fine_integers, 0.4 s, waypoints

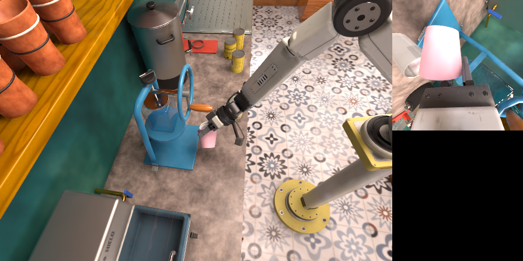R 628 -130 937, 77 18 -61, 39 62 68, 15. Camera 630 240 1566, 3 -52 -85, -99 8 -8
62814,-13034,93690,8968,21348,6706,1478

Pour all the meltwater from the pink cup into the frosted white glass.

62801,-13451,93926,9381,21140,7669,1009
